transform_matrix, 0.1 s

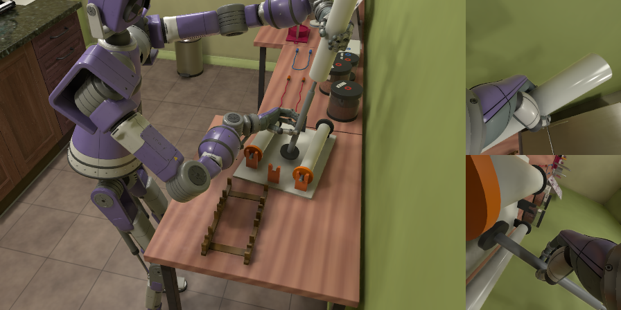R 546 57 161, 95 -24 -19, 26 96 11, 17, tips 15 31 124, 21 63 125, 4 63 125, -12 62 121. L 591 -30 521, -47 -88 -5, -86 45 23, 15, tips 15 -32 122, 21 -65 124, 4 -59 124, -12 -63 119. Base. Camera 409 -1053 954, -5 77 -64, 100 6 -1
right matrix: -0.157 0.261 0.953 0.546 0.151 0.959 -0.238 0.057 -0.976 0.106 -0.189 0.161; gripper: 0.017; thumb: 0.015 0.031 0.124; index: 0.021 0.063 0.125; middle: 0.004 0.063 0.125; ring: -0.012 0.062 0.121
left matrix: 0.178 -0.863 -0.473 0.591 -0.151 0.451 -0.880 -0.030 0.972 0.228 -0.051 0.521; gripper: 0.015; thumb: 0.015 -0.032 0.122; index: 0.021 -0.065 0.124; middle: 0.004 -0.059 0.124; ring: -0.012 -0.063 0.119
base: 0.000 0.000 0.000

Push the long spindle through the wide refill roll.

right matrix: -0.156 0.261 0.953 0.546 0.150 0.959 -0.238 0.057 -0.976 0.106 -0.189 0.162; gripper: 0.002; thumb: 0.015 0.051 0.117; index: 0.020 0.052 0.121; middle: 0.004 0.058 0.123; ring: -0.012 0.061 0.121
left matrix: 0.170 -0.865 -0.472 0.585 -0.169 0.447 -0.879 -0.035 0.971 0.229 -0.070 0.507; gripper: 0.000; thumb: 0.018 -0.052 0.116; index: 0.020 -0.049 0.119; middle: 0.004 -0.057 0.124; ring: -0.012 -0.059 0.118
